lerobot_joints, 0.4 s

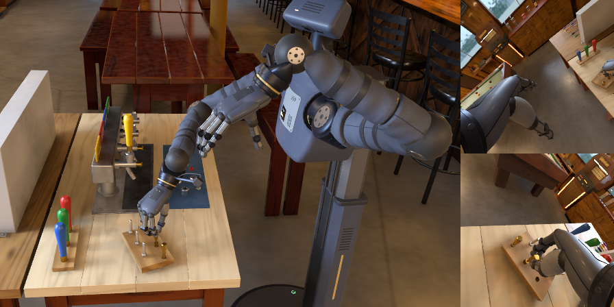R joints 58 10 -82 83 36 -57 38, 533 106 76, 0 0 -100, 76 65 0, 7, tips 15 35 124, 24 56 125, 7 59 125, -10 40 62, -21 39 56. L joints 27 111 6 107 109 -80 18, 403 440 528, 0 0 -100, -100 0 0, 96, tips 15 12 123, 21 -106 124, 4 -106 125, -13 -107 122, -28 -104 102. Torso joints 769. Base. Camera 609 1285 969, -21 -86 -47, -98 20 6
{"right_j1.pos": 57.5, "right_j2.pos": 9.8, "right_j3.pos": -81.8, "right_j4.pos": 83.2, "right_j5.pos": 36.3, "right_j6.pos": -57.3, "right_j7.pos": 37.9, "right_grip.pos": 7, "right_thumb_x.pos": 15.0, "right_thumb_y.pos": 35.4, "right_thumb_z.pos": 124.0, "right_index_x.pos": 23.9, "right_index_y.pos": 55.9, "right_index_z.pos": 125.4, "right_middle_x.pos": 6.6, "right_middle_y.pos": 58.9, "right_middle_z.pos": 125.0, "right_ring_x.pos": -9.7, "right_ring_y.pos": 40.4, "right_ring_z.pos": 62.3, "right_little_x.pos": -20.8, "right_little_y.pos": 39.4, "right_little_z.pos": 56.4, "left_j1.pos": 27.4, "left_j2.pos": 110.9, "left_j3.pos": 5.9, "left_j4.pos": 106.9, "left_j5.pos": 108.7, "left_j6.pos": -80.1, "left_j7.pos": 18.2, "left_grip.pos": 100, "left_thumb_x.pos": 15.0, "left_thumb_y.pos": 12.0, "left_thumb_z.pos": 123.1, "left_index_x.pos": 21.1, "left_index_y.pos": -105.6, "left_index_z.pos": 124.2, "left_middle_x.pos": 4.0, "left_middle_y.pos": -106.2, "left_middle_z.pos": 125.3, "left_ring_x.pos": -12.6, "left_ring_y.pos": -106.9, "left_ring_z.pos": 121.5, "left_little_x.pos": -28.1, "left_little_y.pos": -104.4, "left_little_z.pos": 102.2, "t1.pos": 768.9, "forward.pos": 0.0, "left.pos": 0.0, "turn_left.pos": 0.0}

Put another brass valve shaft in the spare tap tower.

{"right_j1.pos": 61.0, "right_j2.pos": 14.0, "right_j3.pos": -79.8, "right_j4.pos": 92.9, "right_j5.pos": 36.9, "right_j6.pos": -63.9, "right_j7.pos": 38.2, "right_grip.pos": 0, "right_thumb_x.pos": 17.0, "right_thumb_y.pos": 49.3, "right_thumb_z.pos": 119.4, "right_index_x.pos": 22.3, "right_index_y.pos": 48.9, "right_index_z.pos": 122.7, "right_middle_x.pos": 5.7, "right_middle_y.pos": 51.8, "right_middle_z.pos": 122.0, "right_ring_x.pos": -9.6, "right_ring_y.pos": 40.4, "right_ring_z.pos": 57.8, "right_little_x.pos": -20.7, "right_little_y.pos": 39.4, "right_little_z.pos": 53.2, "left_j1.pos": 27.4, "left_j2.pos": 111.0, "left_j3.pos": 6.0, "left_j4.pos": 107.0, "left_j5.pos": 108.8, "left_j6.pos": -80.1, "left_j7.pos": 18.3, "left_grip.pos": 100, "left_thumb_x.pos": 15.0, "left_thumb_y.pos": 12.0, "left_thumb_z.pos": 123.1, "left_index_x.pos": 21.1, "left_index_y.pos": -105.6, "left_index_z.pos": 124.2, "left_middle_x.pos": 4.0, "left_middle_y.pos": -106.2, "left_middle_z.pos": 125.3, "left_ring_x.pos": -12.6, "left_ring_y.pos": -106.9, "left_ring_z.pos": 121.5, "left_little_x.pos": -28.1, "left_little_y.pos": -104.4, "left_little_z.pos": 102.2, "t1.pos": 768.9, "forward.pos": 0.0, "left.pos": 0.0, "turn_left.pos": 0.0}
